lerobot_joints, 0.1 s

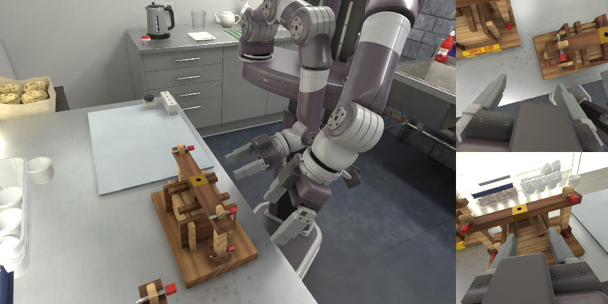R joints -56 61 24 88 93 -71 -7, 441 -4 182, 78 -54 -33, -57 -82 -1, 62. L joints 10 39 29 66 36 40 -89, 591 196 251, 25 -34 -91, -79 -61 0, 94. Torso joints 841. Base. Camera 964 335 673, -67 -46 -58, -59 81 4
{"right_j1.pos": -55.8, "right_j2.pos": 60.7, "right_j3.pos": 24.4, "right_j4.pos": 87.9, "right_j5.pos": 93.0, "right_j6.pos": -71.1, "right_j7.pos": -6.8, "right_grip.pos": 66, "left_j1.pos": 9.7, "left_j2.pos": 38.5, "left_j3.pos": 29.1, "left_j4.pos": 66.0, "left_j5.pos": 35.6, "left_j6.pos": 39.9, "left_j7.pos": -88.5, "left_grip.pos": 100, "t1.pos": 840.8, "forward.pos": 0.0, "left.pos": 0.0, "turn_left.pos": 0.0}

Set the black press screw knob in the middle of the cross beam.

{"right_j1.pos": -52.6, "right_j2.pos": 54.4, "right_j3.pos": 32.4, "right_j4.pos": 93.0, "right_j5.pos": 90.9, "right_j6.pos": -67.3, "right_j7.pos": 0.6, "right_grip.pos": 66, "left_j1.pos": 9.6, "left_j2.pos": 38.8, "left_j3.pos": 28.3, "left_j4.pos": 66.7, "left_j5.pos": 35.7, "left_j6.pos": 39.7, "left_j7.pos": -88.6, "left_grip.pos": 100, "t1.pos": 840.6, "forward.pos": 0.0, "left.pos": 0.0, "turn_left.pos": 0.0}
